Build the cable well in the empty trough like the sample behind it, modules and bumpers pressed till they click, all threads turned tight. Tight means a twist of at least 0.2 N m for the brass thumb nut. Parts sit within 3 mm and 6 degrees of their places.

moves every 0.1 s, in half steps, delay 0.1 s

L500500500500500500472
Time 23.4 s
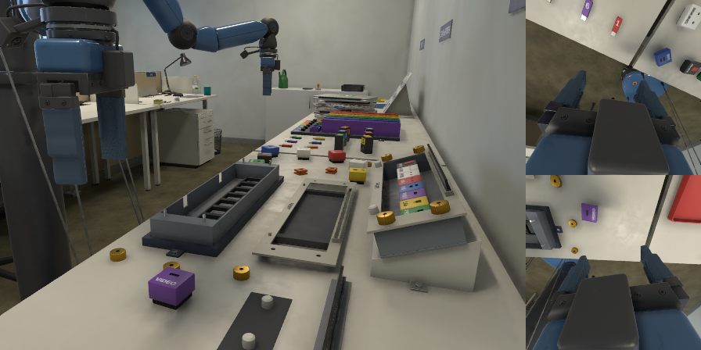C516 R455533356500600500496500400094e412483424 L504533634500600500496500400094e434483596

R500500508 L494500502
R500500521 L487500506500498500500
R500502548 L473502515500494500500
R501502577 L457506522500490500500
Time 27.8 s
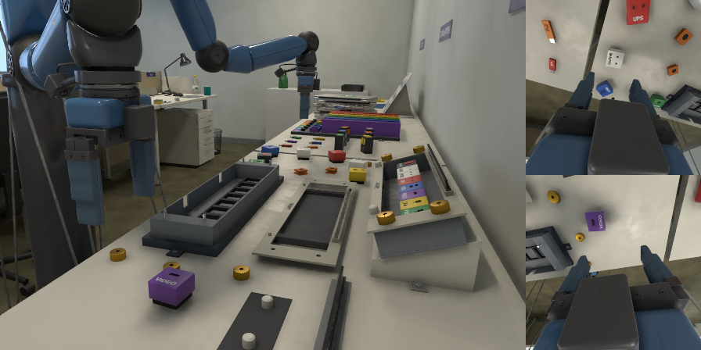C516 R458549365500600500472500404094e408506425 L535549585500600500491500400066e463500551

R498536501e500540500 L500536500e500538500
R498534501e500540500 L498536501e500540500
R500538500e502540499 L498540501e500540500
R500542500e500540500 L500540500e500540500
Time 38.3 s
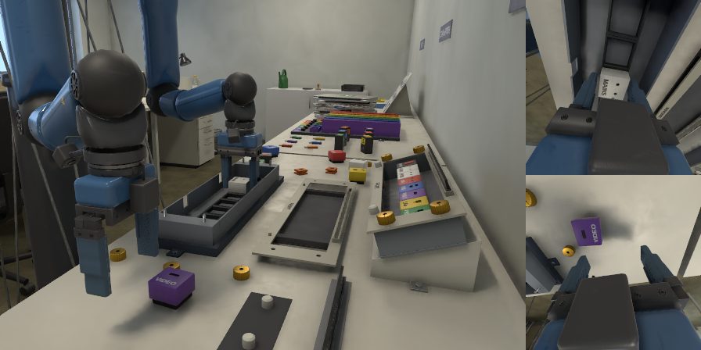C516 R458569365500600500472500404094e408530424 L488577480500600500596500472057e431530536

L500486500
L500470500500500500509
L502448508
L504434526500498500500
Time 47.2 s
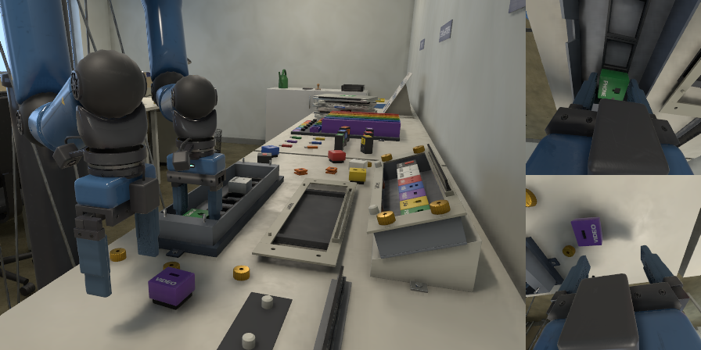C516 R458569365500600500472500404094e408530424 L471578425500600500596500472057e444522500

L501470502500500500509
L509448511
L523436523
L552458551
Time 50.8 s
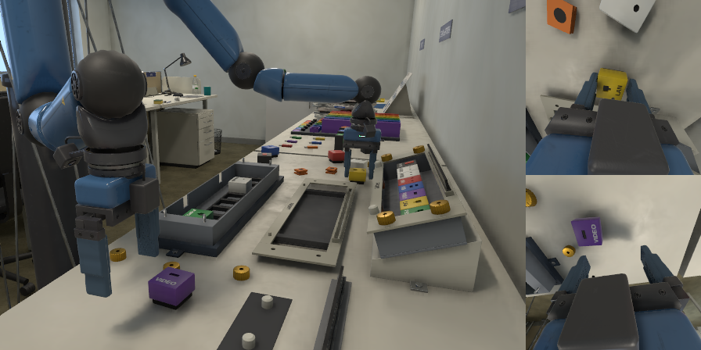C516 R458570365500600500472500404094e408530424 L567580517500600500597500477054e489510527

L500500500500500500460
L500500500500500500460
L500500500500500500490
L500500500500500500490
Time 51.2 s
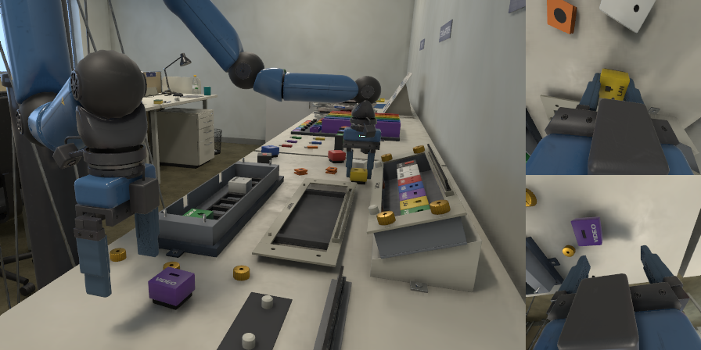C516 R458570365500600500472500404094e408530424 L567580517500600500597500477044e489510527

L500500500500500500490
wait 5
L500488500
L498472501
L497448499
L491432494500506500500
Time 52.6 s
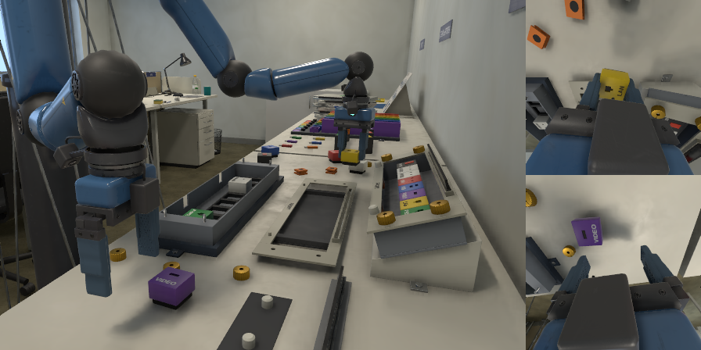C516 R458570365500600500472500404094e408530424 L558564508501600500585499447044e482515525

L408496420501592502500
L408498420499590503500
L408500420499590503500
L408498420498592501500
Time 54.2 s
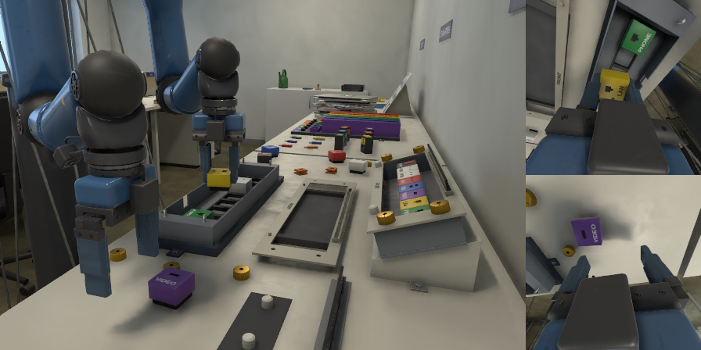C516 R458570365500600500472500404094e408530424 L478562439501600500401501513044e445525509

L477522481498524501500
L494524494
L500516500
hold
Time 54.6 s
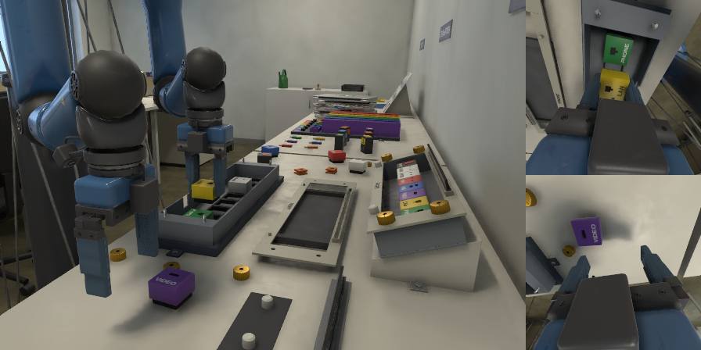C516 R458570365500600500472500404094e408530424 L474566435500600500404500529044e444525507

hold
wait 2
L500508500
L500516500
L501524502
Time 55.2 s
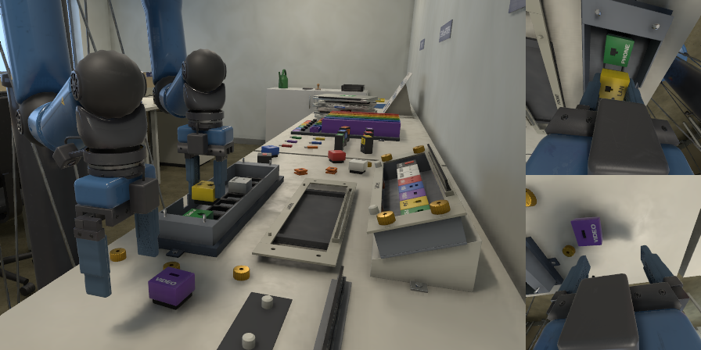C516 R458570365500600500472500404094e408530424 L474567435500600500404500528044e444525507

L500528500
L500528500
L500528500
L500528500
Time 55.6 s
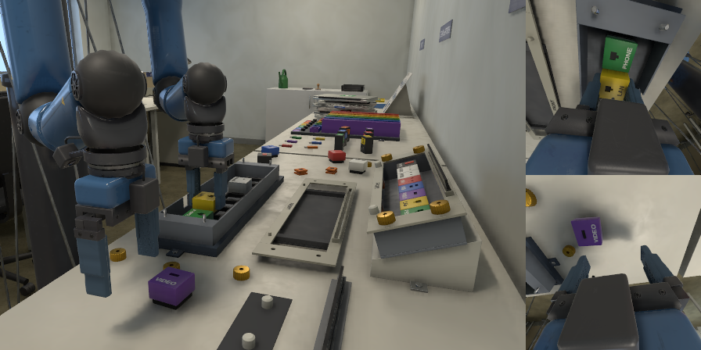C516 R458570365500600500472500404094e408530424 L474573435500600500404500528044e443525508

L501530502
L498530501
L498534501
R502502499 L499536503
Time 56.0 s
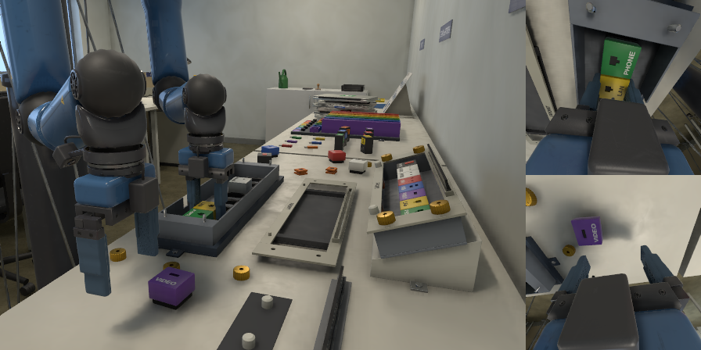C516 R458569365500600500472500404094e408530424 L474578435501600500404501528044e443525508

hold
L499536503
hold
L499534503
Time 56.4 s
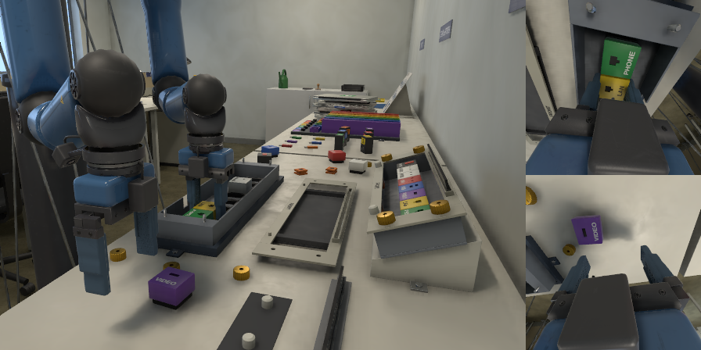C516 R457569365500600500472500404094e408530424 L474578435501600500404501528044e443525508

L499526503501500502500
L499518503
L498508501
L498500501501500502513
L498498501
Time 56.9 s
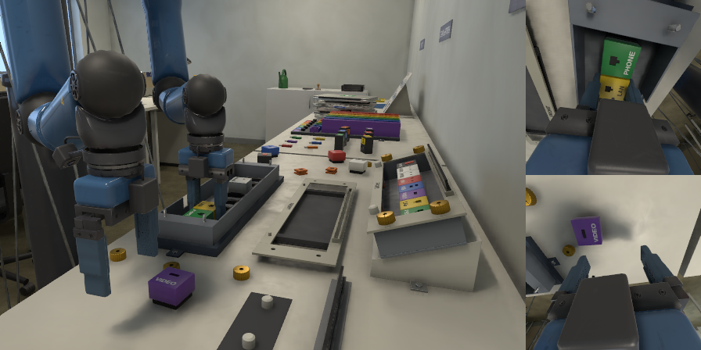C516 R458570365500600500472500404094e408530424 L474578435501600500404501528044e443526509

hold
hold
hold
hold
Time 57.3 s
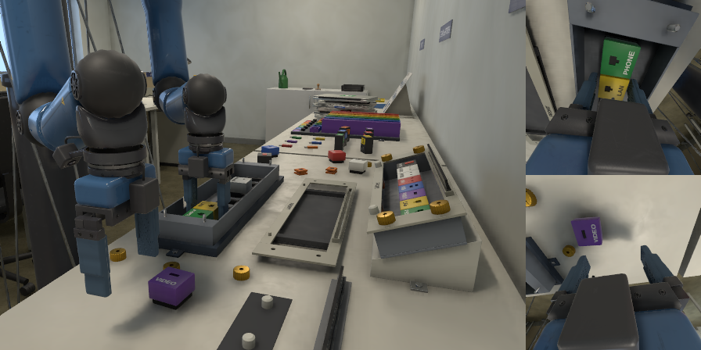C516 R458569365500600500472500404094e408530424 L474577435500600500404500528057e443526509

L500498500
L500486500
L501472502500500500509
L503450510500496500500
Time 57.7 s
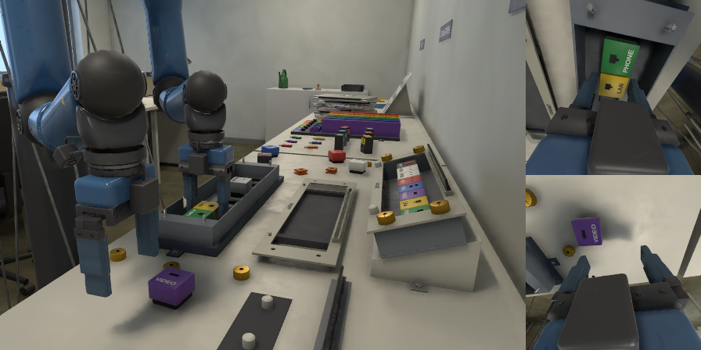C516 R458570365500600500472500404094e408530424 L474575435500600500404500528057e443526508

L507434526500488500500
L515454568500472500500
L522484606500456500500
L526500624500448500500
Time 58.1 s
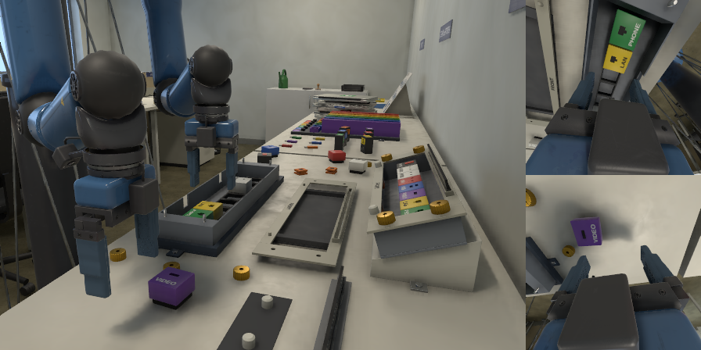C516 R458570364500600500472500404094e408530424 L477565446500600500401500513066e443527513

L528502628502448499500
L528502628502448499500
L529502625502446499500
L529502625503446501500
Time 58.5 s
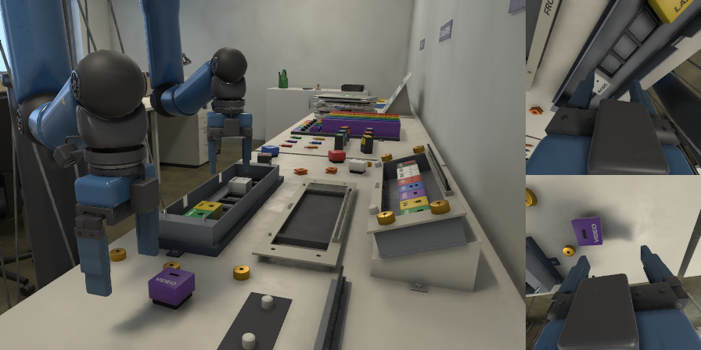C516 R458569365500600500472500404094e408530424 L482565471500600499402500478066e435530531

L527502626503446501500
L527502626502446499500
L528504628502448499500
L528504628502448499500
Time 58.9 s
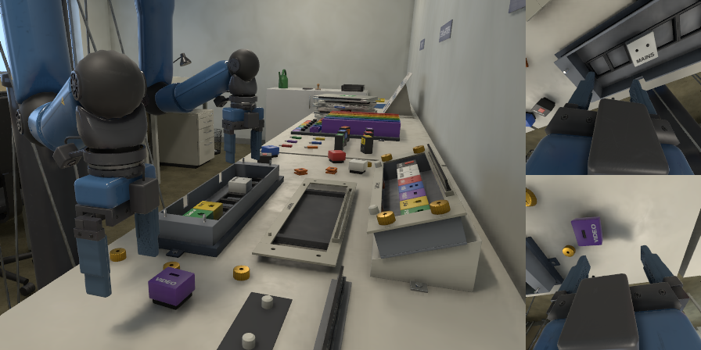C516 R458570365500600500472500404094e408530424 L489565502500600500423499437066e425530540

L529506625502446499500
L529510625502446499500
L529514625503448501500
L529516625503448501500
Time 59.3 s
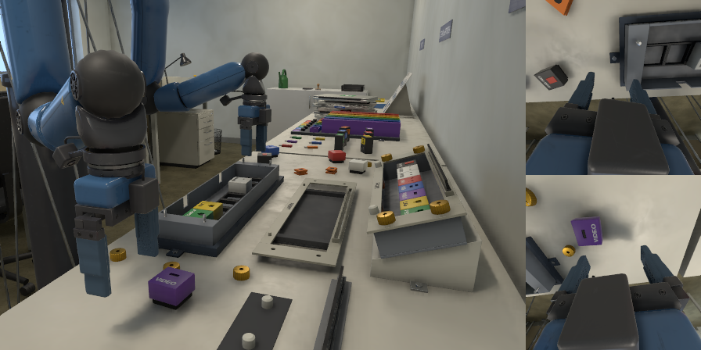C516 R458570365500600500472500404094e408530424 L495566529500600499454499411066e419529537

L528518623502450499500
L525518607503456498500
L519516586504464500500
L514510562503474501500
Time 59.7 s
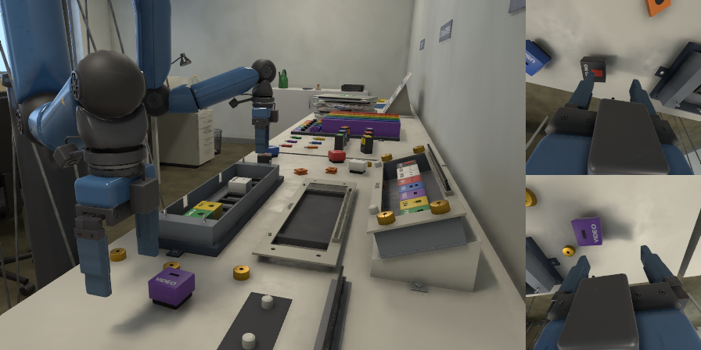C516 R458570365500600500472500404094e408530424 L501570554500600499488499401066e425530533

L508506537502484499500
L503504517
hold
hold
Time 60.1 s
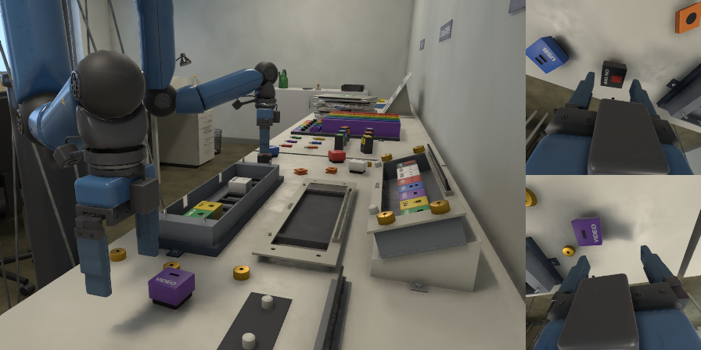C516 R458570365500600500472500404094e408530424 L502571561500600500498500400066e429530534

hold
L502506503
L501514506500498500500
L500526504
L501536502500500500488
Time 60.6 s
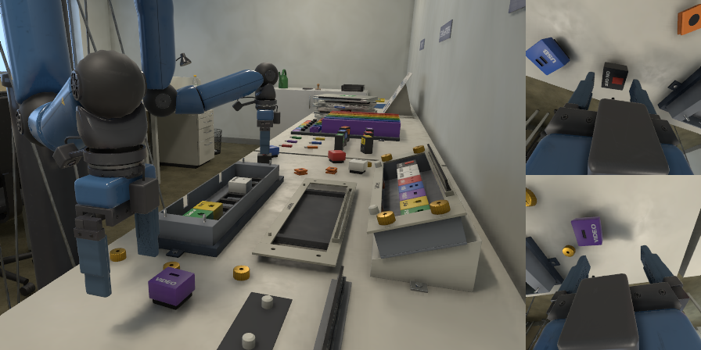C516 R458570365500600500472500404094e408530424 L502572561500600500498500400066e429530534

L500530500
L500518500
L500508500
hold
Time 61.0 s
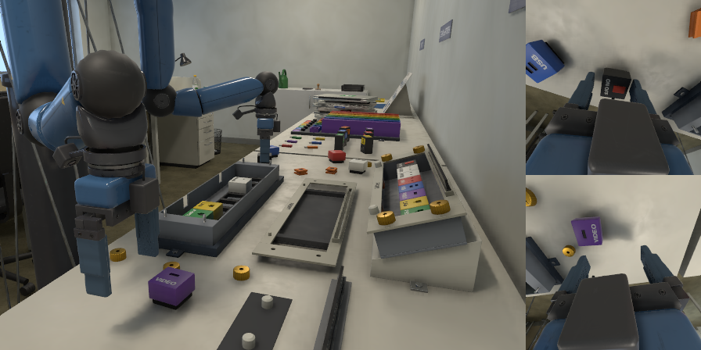C516 R458570365500600500472500404094e408530424 L503579562500600500498500400060e428530534

hold
L498500501500500500460
L498500501500500500460
L500500500500500500490
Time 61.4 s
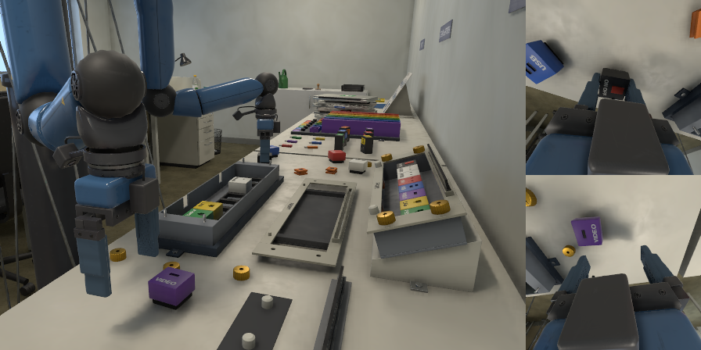C516 R458570365500600500472500404094e408530424 L503579562500600500498500400047e428530534

L500500500500500500490
L500500500500500500490
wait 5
L500488500
L500472500
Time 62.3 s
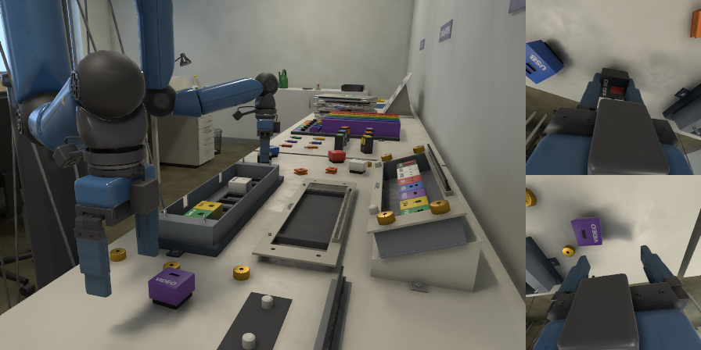C516 R458570365500600500472500404094e408530424 L502579562500600500498500400044e428530534

L500446500500498500500
L499428491500494500500
L494440452499470498500
L489462413499446498500
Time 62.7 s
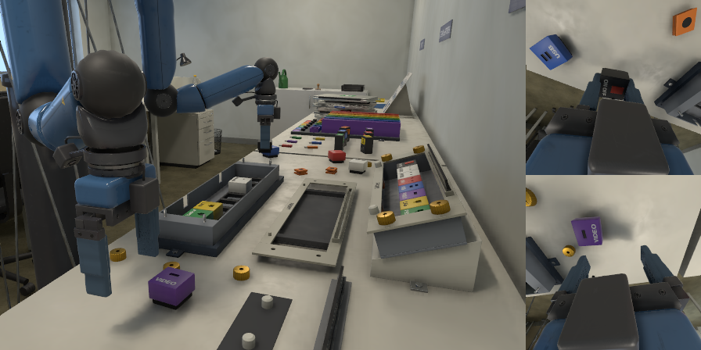C516 R458570365500600500472500404094e408530424 L503567560501600500504500400044e430530534

L485478394499434498500
L484488388498428497500
L483492387495428496500
L484494388493428497500
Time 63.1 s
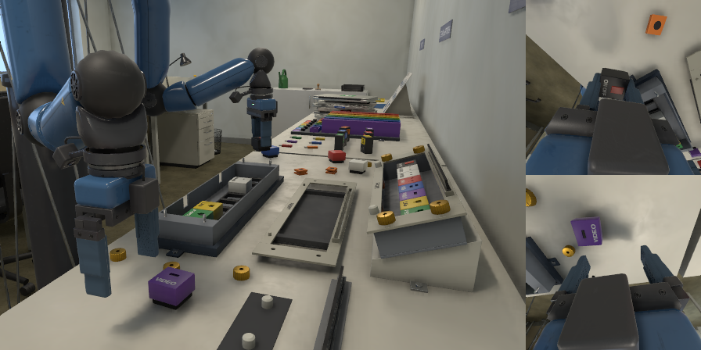C516 R458570365500600500472500404094e408530424 L499562536503600501552500415044e423530535

L485494390492428498500
L484496388493430500500
L484502400494438501500
L487512421498450504500
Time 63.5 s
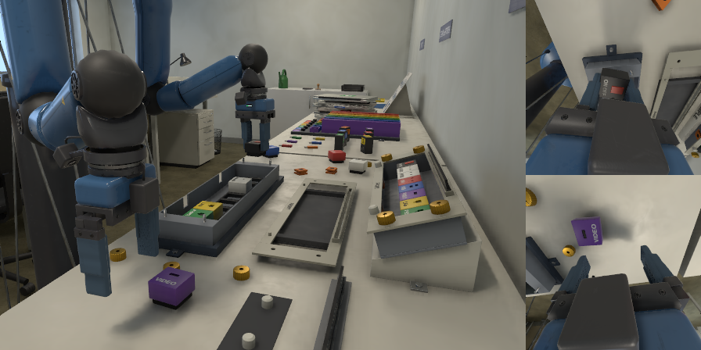C516 R458570365500600500472500404094e408530424 L497561515505600499585496448044e422530538

L491520450499466505500
L495526480500484507500
L498522497501496506500
L500510500
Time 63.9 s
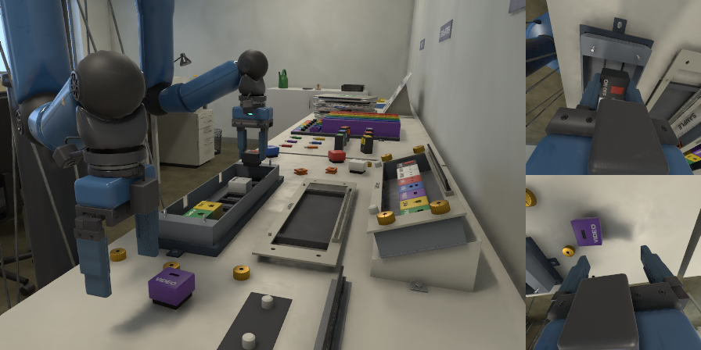C516 R458570365500600500472500404094e408530424 L494565503501600500596499472044e426530538

hold
hold
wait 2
L500510500
L500520500
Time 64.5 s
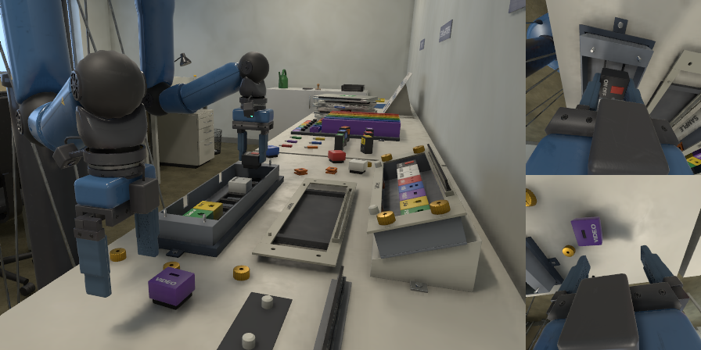C516 R458570365500600500472500404094e408530424 L494566503500600500596500472044e426530538

L500526500
L500528500
L500528500
L500528500
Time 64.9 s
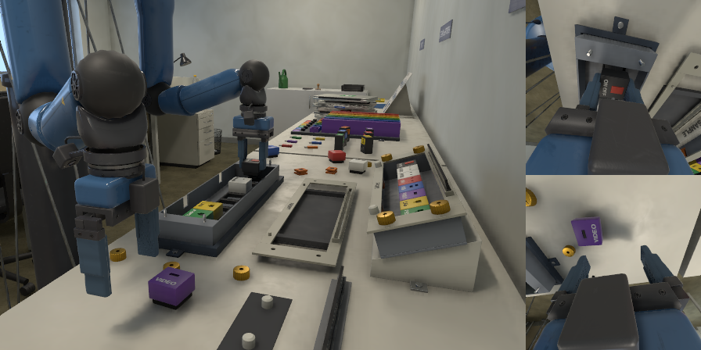C516 R458570365500600500472500404094e408530424 L495571503500600500596500472044e425530539

L498526501
L498526501
L500532500
L500532500
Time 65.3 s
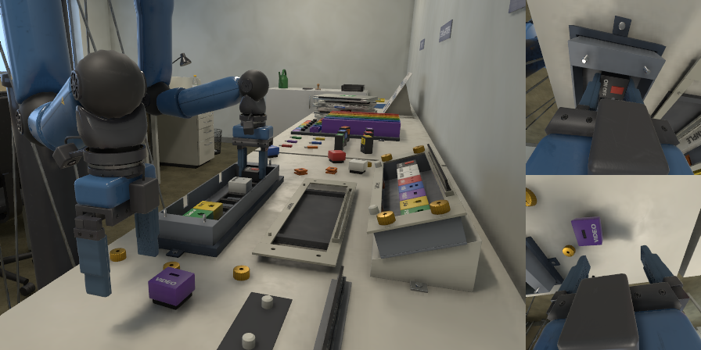C516 R458569365500600500472500404094e408530424 L494577503500600500596500472044e424530539

L500534500
hold
hold
hold
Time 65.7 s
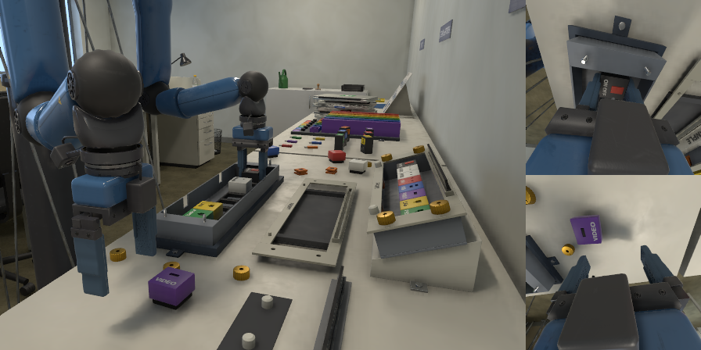C516 R457569365500600500472500404094e408530424 L494577503500600500596500472044e425530539

L500526500
L500518500
L500508500
L500502500500500500513
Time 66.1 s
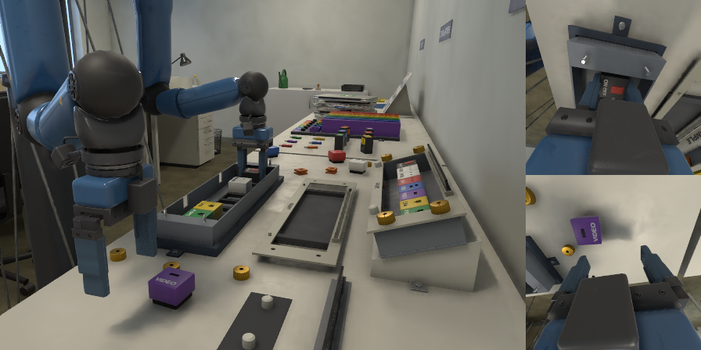C516 R457570365500600500472500404094e408530424 L494577503500600500596500472044e424530539

L500500500
hold
hold
hold
